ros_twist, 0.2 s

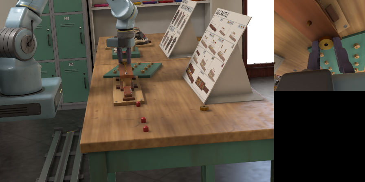R 454 131 87, 0 0 -100, -89 46 0, 24. Base. Camera 386 -1626 405, 5 97 -25, 100 -7 -6

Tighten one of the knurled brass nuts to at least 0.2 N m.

twist: {linear: {x: -0.018, y: -0.019, z: 0.000}, angular: {x: 0.00, y: 0.00, z: -2.20}}
gripper: {position: 0.000}
cmd_vel: {linear: {x: 0.000, y: 0.000}, angular: {z: 0.00}}
